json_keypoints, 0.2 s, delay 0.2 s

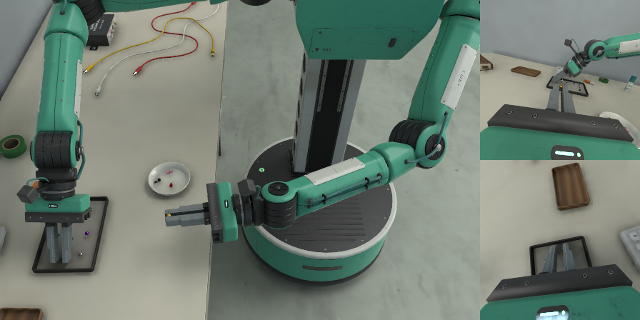R 616 -634 23, 64 0 -77, 0 -100 0, 13. L 571 -411 94, 16 -99 0, -99 -16 0, 6. Camera 1078 -270 830, -67 -1 -75, -2 100 0
{"right": {"points": [538.8, -633.2, 115.2, 615.9, -617.1, 23.2, 615.9, -650.1, 23.3]}, "left": {"points": [551.4, -292.9, 94.1, 558.0, -413.4, 94.2, 583.2, -409.3, 94.0]}}

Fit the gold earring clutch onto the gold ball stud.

{"right": {"points": [538.5, -633.7, 109.6, 615.5, -617.5, 17.6, 615.6, -650.5, 17.7]}, "left": {"points": [551.1, -292.9, 94.2, 560.5, -413.0, 94.3, 580.2, -409.8, 94.2]}}
